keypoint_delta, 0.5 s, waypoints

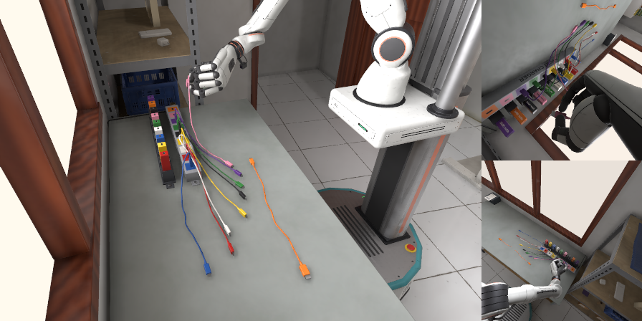R -186 472 1067, -97 23 -7, 14 35 -93, 1, tips 25 50 155, 28 80 158, 9 64 89, -14 61 79, -32 59 72. Base. Camera 651, 0 61 80, 100 0 0

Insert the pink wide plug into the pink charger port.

R573399446498467465499472479t502515492i501485492m500499500r500500500l501500500 B500500500
